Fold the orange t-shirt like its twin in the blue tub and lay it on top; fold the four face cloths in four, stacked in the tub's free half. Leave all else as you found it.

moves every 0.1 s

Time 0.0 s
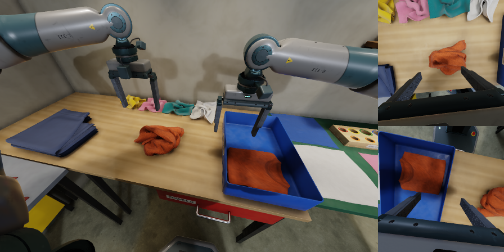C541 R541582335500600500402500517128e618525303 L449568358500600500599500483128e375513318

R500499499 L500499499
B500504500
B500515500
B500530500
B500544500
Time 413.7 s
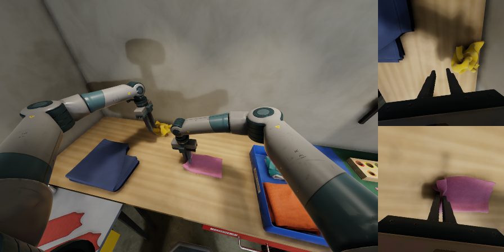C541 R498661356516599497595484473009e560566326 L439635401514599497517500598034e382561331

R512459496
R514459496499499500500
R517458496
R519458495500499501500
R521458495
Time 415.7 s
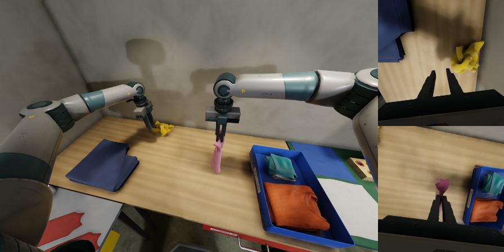C541 R535609350508600499597492476009e604532313 L439635401514599498517500598034e382561331

R534474495500500501500
R535474496
R536473496500499501500e527489480
R537473497500499501500e526488479
R538474496500499501500
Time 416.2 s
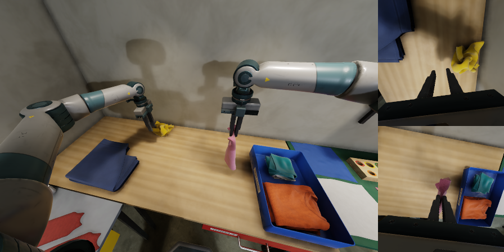C541 R549598349507600499597493477009e616527305 L439635401514599498517500598034e382561331

R539476497
R538478497500499501500
R539481497
R539484497500499501500
R540488496
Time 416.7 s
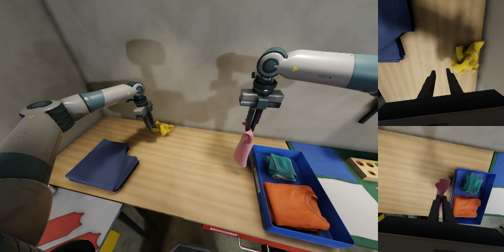C541 R564590348506600499597494478009e626525296 L439635401514599498517500598034e382561331

R540491496
R540493496
R541494497
R541494497e519502480
R543495497e519502479
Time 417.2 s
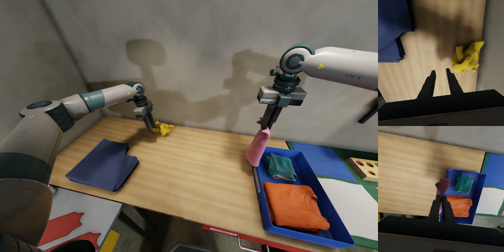C541 R580588347505600499597495478009e635526287 L439635401514599498517500598034e382561331

R543496496500499499500
R543497496
R543497496
R543497496
R542497496500499499500
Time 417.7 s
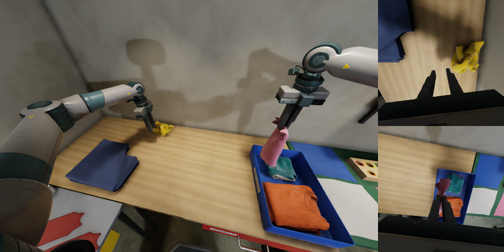C541 R597587346506600499598494479009e642528278 L439635401514599498517500598034e382561331

R542498496
R542499495
R542500495500500499500
R544502494500500498500
R547504494e510505484
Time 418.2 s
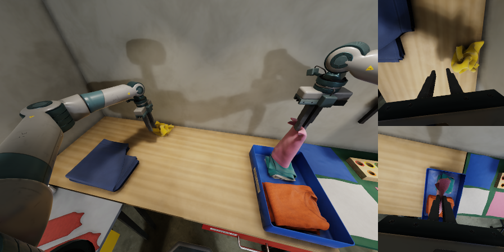C541 R614587345507600499598493479009e648530271 L439635401514599498517500598034e381561332

R549506493500500497500e510505483
R549508493500500497500
R548509493500499497500
R544510494499499497500
R539509495499500497500
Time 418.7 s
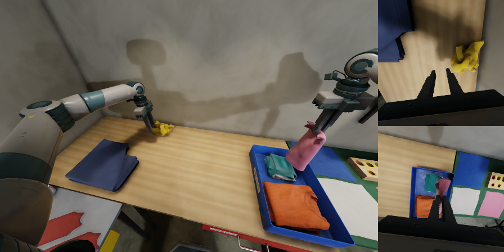C541 R633591342510599498597489480009e652533263 L439634401514599498517500598034e381561332

R530508495499500497500
R522505496500500497500
R512502497
hold
hold
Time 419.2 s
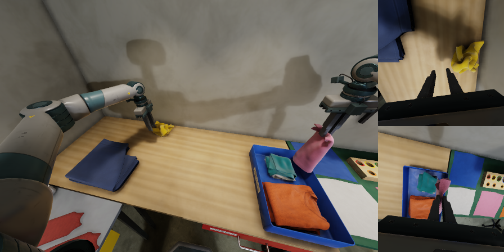C541 R640593341513599498597487480009e654535261 L439634401514599498517500598034e381561332

R500499499
hold
hold
hold
hold
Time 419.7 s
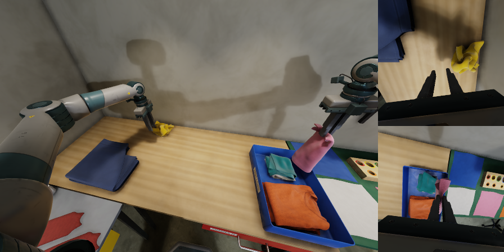C541 R641593341513599498597487480009e654535260 L439635401514599498517500598034e381561332

R498499499
hold
hold
hold
hold
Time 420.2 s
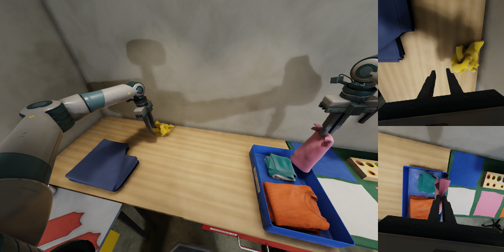C541 R640593341513599498597487480009e654535261 L439635401514599498517500598034e381561332

hold
hold
hold
hold
hold
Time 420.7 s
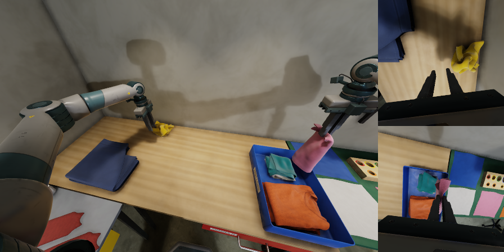C541 R640593341513599498597487480009e654535261 L439635401514599498517500598034e381561332

R501503500500499499500
R503509502500499498500
R506517504
R508523505500499497500
R509524505
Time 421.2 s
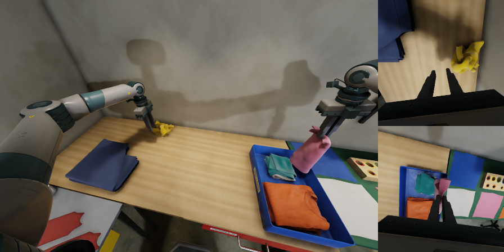C541 R642599343515599498597485481009e653536262 L439635401514599498517500598034e381561332

R507520505500498497500
R501513503500499496500
R493507502499499494500e494497512
R483502502499500492500
R475499503499500491500
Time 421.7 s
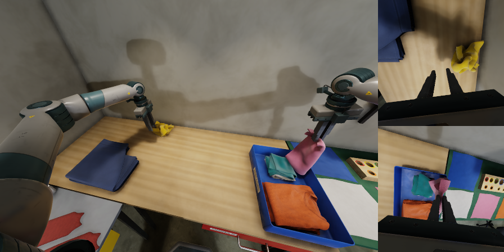C541 R641604345522598497596478482009e652538264 L439635401514599498517500598034e381561332

R470499504499500491500
R470500504499500492500
R472503503498500494500
R475507503499500496500
R477512502499500497500
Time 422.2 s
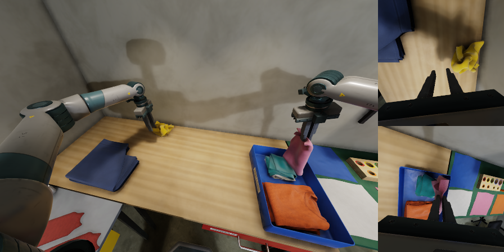C541 R630605347531595495593469482009e648536273 L439635401514599498517500598034e382561331

R478515502
R479518502500500498500
R480520502500500498500
R480520502
R480520502500500500500
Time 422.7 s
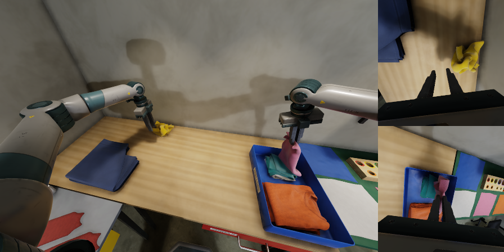C541 R622613348533594495593466482009e645539279 L439635401514599498517500598034e382561331

R480520502500500501500
R480521502501500502500e491508514
R481521502501500502500
R481521502501500503500
R481521502501500504500
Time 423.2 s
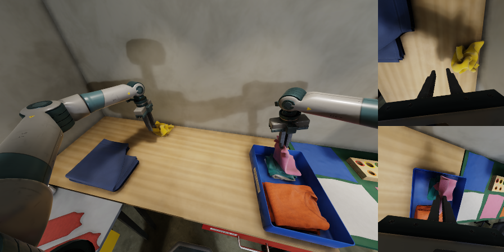C541 R614621349531595495593469482009e642542283 L439635401514599498517500598034e382561331

R480521502501500507500
R481520502501500508500
R484516502502500509500
R489510501
hold
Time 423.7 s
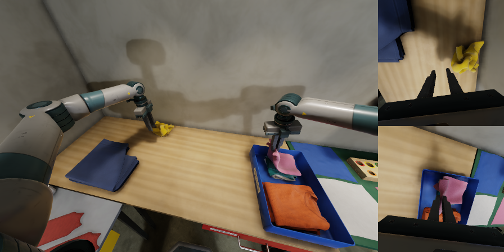C541 R608628350522598497596478481009e642546284 L439635401514599498517500598034e381561331

hold
R499500499500500501500
R500499499
hold
hold
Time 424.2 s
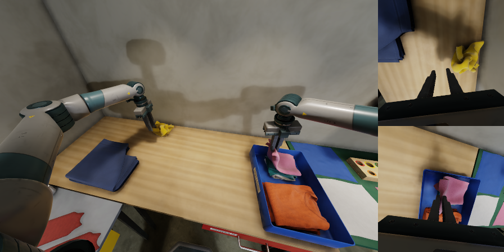C541 R608629350521598497596479482009e642547284 L439635401514599498517500598034e382561331

R503500498501500506500
R506501498502500512500
R513502496503501517500
R518503495504501519500
R523504494504501519500
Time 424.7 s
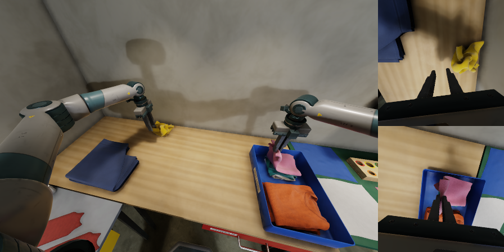C541 R611630349504600500598496480009e647549276 L439635401514599498517500598034e381561331

R524504494504501519500
R524505493504501518500
R523506494504501517500
R522508493504501517500
R521510494504501517500
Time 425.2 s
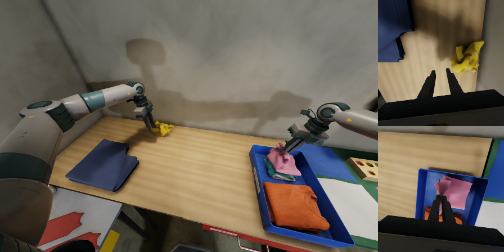C541 R621632347479598505596521480008e654554263 L439635401514599498517500598034e381561332

R521512493504501517500
R520512494504501516500
R519514494504501516500
R518517494504501515500
R516519495504500515500
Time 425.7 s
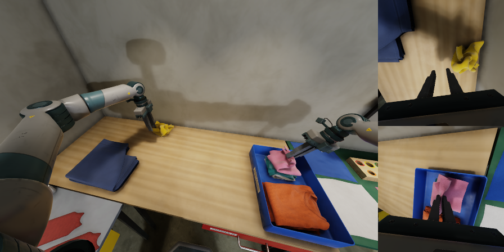C541 R628638345458590510588543480008e657560255 L439635401514599498517500598034e381561332

R515520495503500514500
R512517496503500514500
R508513497503500513500
R504507498503500510500
hold
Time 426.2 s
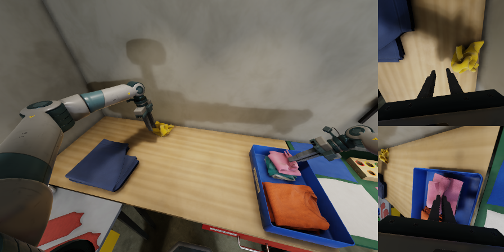C541 R633645344443581513579558483008e657566254 L439635401514599498517500598034e381561332

hold
hold
hold
R500499499499500499505
R501500499499500498518
R502499499499500497500e499495506
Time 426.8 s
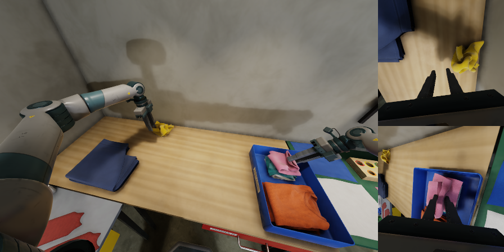C541 R633645344443581513579558482026e657567254 L439635401514599498517500598034e381561332

R503499498499500496500 Le503498502
R506498497499500494500
R509498496498500492500
R512498496498500490500
R514498496498500490500
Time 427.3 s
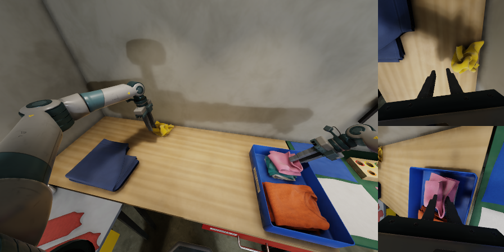C541 R636645343450586512584551481026e657564254 L439634401514599498517500598034e381560332

R516498496498500488500
R517498496497500487500
R517497496497500486500
R515496496497500486503
R513492496498500488500
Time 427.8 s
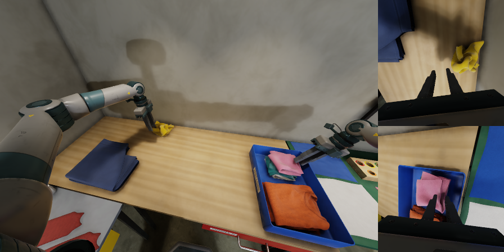C541 R642644342465593508591536480029e657560254 L439634401514599498517500598034e381560332

R511488496498500489500
R509483496498500490500
R506479497498500490500
R500475499498498491500
R494473500499495491503
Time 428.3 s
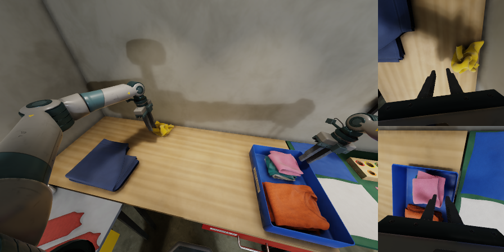C541 R646638341479598506595522479029e658556253 L439634401514599498517500598034e381560332

R486471501499493491500
R481471502499492491500
R481474502499492491500
R484480501499492492500
R490488501
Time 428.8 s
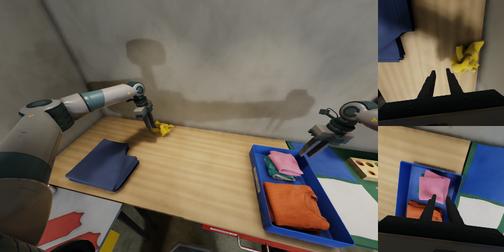C541 R640628342491600503599510489032e657551256 L439635401514599498517500598034e382560332

R495493500500497497500
hold
hold
hold
R493497500500494500500 L499500500501502500500
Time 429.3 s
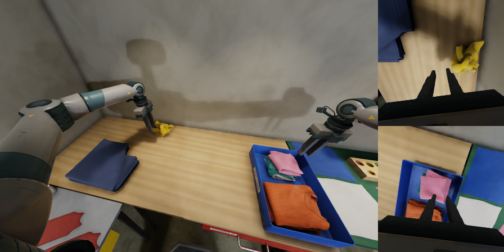C541 R639626342493600502599507492032e657551256 L439634401514599498517500598034e381560332

R484495501500488499500 L499501502501503501497
R471491502501482499500 L499504504502505501500
R459488503501481499500 L499506506502505501500
R450485505501480499500 L498508508502506501500
R443484506501480499500e488492527 L498508509502505501500
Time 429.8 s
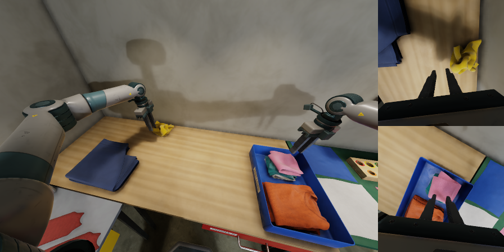C541 R626623344494600502599506515032e655550260 L438637403512599499524498597031e383561332

R442485506501480499500e486491530 L498508509502505502500
R444487506501480499500e485491530 L498509509502505502500
R448490506501481500500 L498509508502506502500
R452492506501481501500 L499508507502506501497
R455493506501481502500 L499508506502506501500
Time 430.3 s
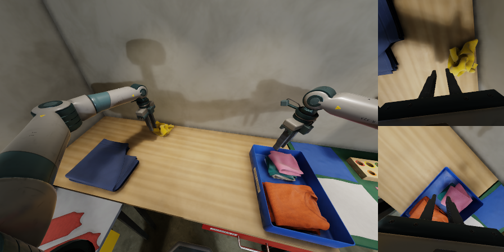C541 R605619347495600502591504541032e651547270 L438640407510599500531496595028e386563334

R457494505502481502500 L499508506501506501500
R458495505502481502500 L498508506501506501500
R459495505502481502500 L498508507501506501500
R460496505502481502500 L498508506502506501500
R460496505502481502500e484498523 L499508506502506501500
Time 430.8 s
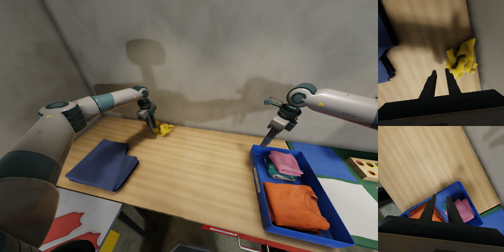C541 R589617350492600502577505564032e646546279 L437644410509600501539496592028e389564335

R461497505502482502500 L499508506502507502497
R461497505502482502500 L499509506502507502500
R461498506502481502500 L498510507502506501500
R459499507503479502500 L498511507501505501500
R457499509503478502500 L498512508501505501500
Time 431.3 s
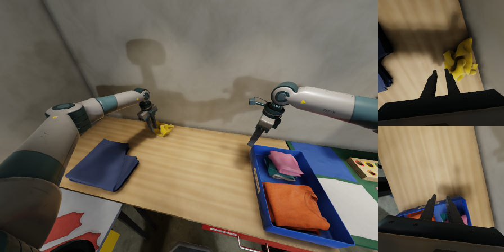C541 R573616353489599503557504582032e639546287 L437648413508600502547495588025e392566336

R457499510504478503500 L499513508501506501500
R459499511504478503500 L499513508501506501497
R462499510504479503500 L499511507501506501500
R469499508504479503500e482502518 L499509505501505501500
R478499505503480502500 L499506503501505501500
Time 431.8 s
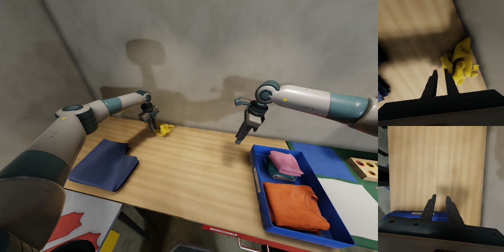C541 R558617357484599503530501595032e631548296 L437654416507600502554495584022e396569338

R487499503503485502500 L499503501
hold
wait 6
R501499499
hold
hold
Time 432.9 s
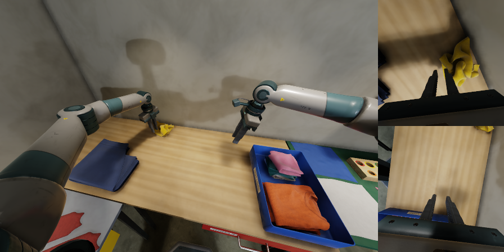C541 R556617358483598504521500598032e630548297 L436654417506600503556494583022e397570338

L500507500
L501516500500501500500
L501525501
L502527503500502500500
L504522506
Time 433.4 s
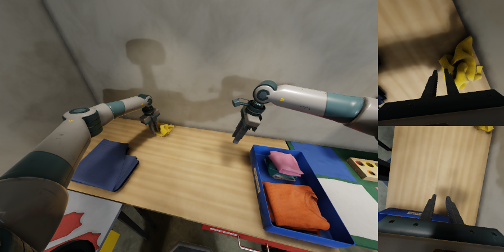C541 R556617358483598504521500598032e630548297 L437661417506600502557495582022e400573339

L505516507
L505510506
L503509503
L501507500
hold
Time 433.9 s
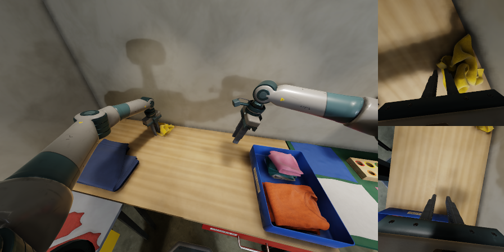C541 R556616358483598504521500598032e630548298 L438665420506600502557494582021e405576340

L500505498
hold
hold
L501505499499500500494
L502505500499500500479
L502505501
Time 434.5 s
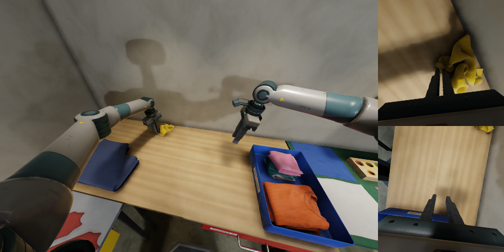C541 R556617358483598504521500598032e630548298 L438665421507600503557494582002e406576341

L501505500
hold
L501504499
hold
L500503499
hold
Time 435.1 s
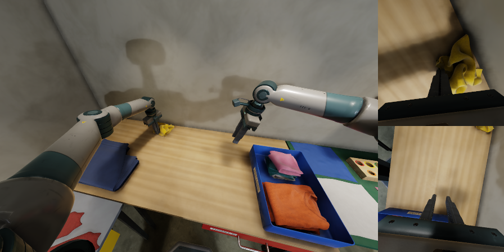C541 R556617358483598504521500598032e630548298 L439665421506600502557494582002e408576341

hold
hold
L500502498501500500500
L500500497
L500497497
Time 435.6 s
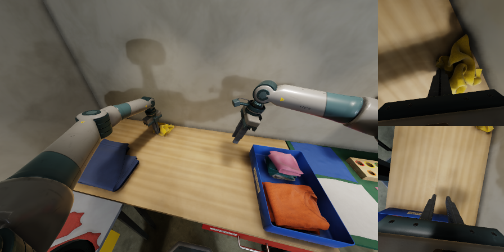C541 R556617358483598504521500598032e630548298 L439665421506600503557494582002e407576341

L500493496501500500500
L500488494501499499500
L501482492501497499500
L501479491500496498500
R500499498 L502480491499496498500
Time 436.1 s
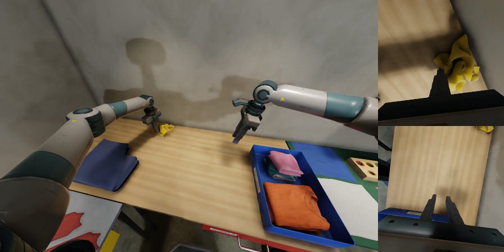C541 R556616358483598504521500598032e630548297 L439660419507600505555492583000e401574339

hold
L501493496
hold
L500498498
hold
hold
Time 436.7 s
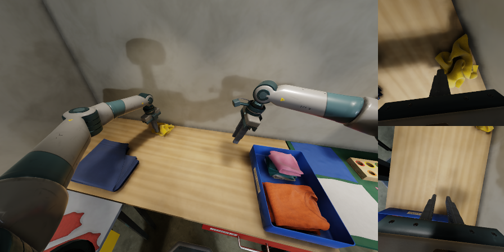C541 R556617358483598504521500598032e630548297 L439658418508600504553493584000e399572339

L496494501500494500518
L491490505500488501535
L485486509500483501500
L481484510499482501518
L480486511500482501500
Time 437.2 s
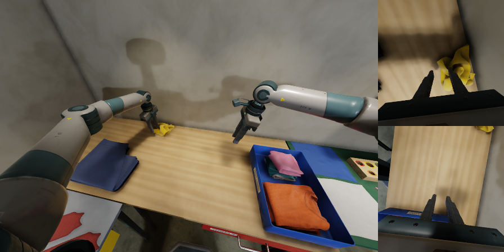C541 R556617358483598504521500598032e630548297 L435654421507600504538494592048e400570339

L481489510500483501512
L484494508501484501500
L488496506501485501500
L492497503501489500500
hold
